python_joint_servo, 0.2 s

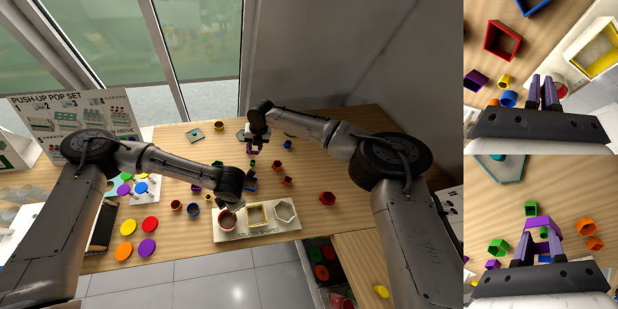R joints 92 12 -109 67 99 -74 53, 628 -54 96, 0 0 -100, 0 -100 0, 27. L joints 86 22 -103 119 79 -79 49, 381 26 75, 0 0 -100, -76 -65 0, 7. Torso joints 312. Base. Camera 229 7 628, 54 5 -84, 10 -100 0
right.servo_j([1.606, 0.215, -1.896, 1.162, 1.732, -1.292, 0.917])
right.gripper.move(0.027)
left.servo_j([1.494, 0.381, -1.801, 2.072, 1.384, -1.380, 0.849])
left.gripper.move(0.007)
torso.move(0.312)
base.move(0.000, 0.000, 0.000)

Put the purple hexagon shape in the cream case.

right.gripper.move(0.030)
left.gripper.move(0.009)
base.move(0.000, 0.000, -0.025)
